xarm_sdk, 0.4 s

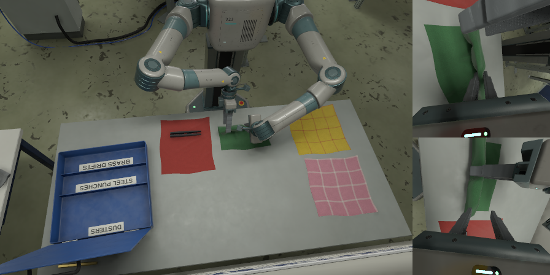R 516 -98 977, 40 -1 -92, 92 0 40, 56. L 506 15 927, -53 0 -85, -85 0 53, 14. Base. Camera 1103 -310 2045, -45 9 -89, 12 99 4
right.set_servo_cartesian([516.3, -98.2, 976.9, 156.7, 0.4, 89.8])
right.set_gripper_position(373)
left.set_servo_cartesian([506.1, 14.6, 926.6, 147.7, 0.0, -90.0])
left.set_gripper_position(94)
base.move(0.0, 0.0, 0.0)

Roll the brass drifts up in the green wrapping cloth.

right.set_servo_cartesian([485.8, -39.9, 962.0, 137.6, 0.2, 89.7])
right.set_gripper_position(403)
left.set_servo_cartesian([504.8, 15.3, 929.0, 130.5, -0.5, -89.9])
left.set_gripper_position(56)
base.move(-0.1, -0.1, 0.0)
